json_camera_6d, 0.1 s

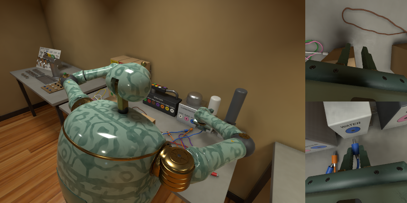R 349 186 1029, 30 53 80, 80 32 -51, 17. L -205 -52 1113, 17 77 62, 55 45 -71, 30. Base. Camera 732, 4 -86 -51
{"right": {"position": [0.349, 0.186, 1.029], "rotation": [0.526, -0.787, 0.321, 0.796, 0.323, -0.512], "gripper": 0.017}, "left": {"position": [-0.205, -0.052, 1.113], "rotation": [0.818, -0.459, 0.346, 0.549, 0.446, -0.707], "gripper": 0.030}, "base": [0.000, 0.000, 0.000]}

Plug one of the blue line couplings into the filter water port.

{"right": {"position": [0.358, 0.182, 1.036], "rotation": [0.521, -0.790, 0.322, 0.800, 0.320, -0.508], "gripper": 0.000}, "left": {"position": [-0.205, -0.052, 1.113], "rotation": [0.818, -0.459, 0.346, 0.549, 0.445, -0.707], "gripper": 0.030}, "base": [0.000, 0.000, 0.000]}
